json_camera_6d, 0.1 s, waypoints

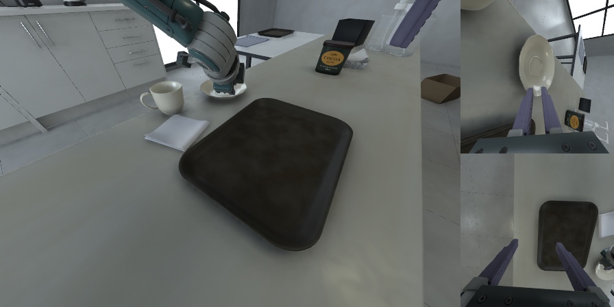R 161 -68 87, 0 69 72, -76 -47 45, 80. L 6 -194 449, 14 -15 98, 11 -98 -16, 16. Camera 240, 0 -69 -72
{"right": {"position": [0.161, -0.068, 0.087], "rotation": [-0.650, 0.547, -0.527, -0.760, -0.468, 0.451], "gripper": 0.080}, "left": {"position": [0.006, -0.194, 0.449], "rotation": [-0.983, -0.133, 0.126, 0.111, -0.980, -0.165], "gripper": 0.016}}

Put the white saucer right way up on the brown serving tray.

{"right": {"position": [0.162, -0.068, 0.087], "rotation": [-0.650, 0.547, -0.527, -0.760, -0.468, 0.451], "gripper": 0.080}, "left": {"position": [0.006, -0.194, 0.449], "rotation": [-0.985, -0.119, 0.125, 0.100, -0.983, -0.155], "gripper": 0.016}}
